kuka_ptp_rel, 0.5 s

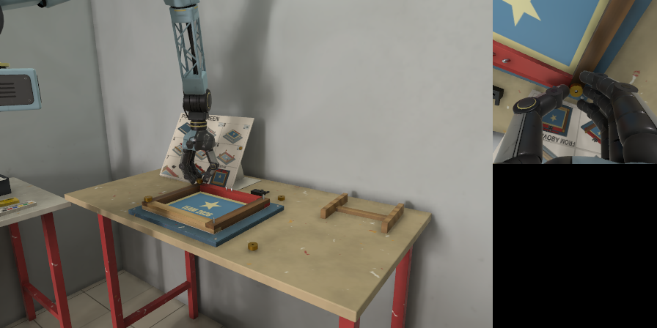R joints -8 61 16 103 144 -22 97, 647 231 69, -2 2 -100, -69 72 3, 24, tips 0 -22 176, 30 17 177, 0 25 179, -30 15 177. Torso joints 778. Camera 168 -948 433, 48 84 -25, 86 -50 -2

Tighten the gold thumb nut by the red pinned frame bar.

PTP_REL {A1 5.98, A2 2.56, A3 8.85, A4 -0.93, A5 -14.71, A6 -7.15, A7 -37.60}
GRIP(30.8)
SET_thumb({thumb_x 0.0, thumb_y -6.1, thumb_z 0.5})
SET_index({index_x 0.0, index_y 8.5, index_z 1.0})
SET_middle({middle_x 0.0, middle_y 1.1, middle_z 0.0})
SET_ring({ring_x 0.0, ring_y 9.3, ring_z 1.2})
SET_torso({t1 -0.9})
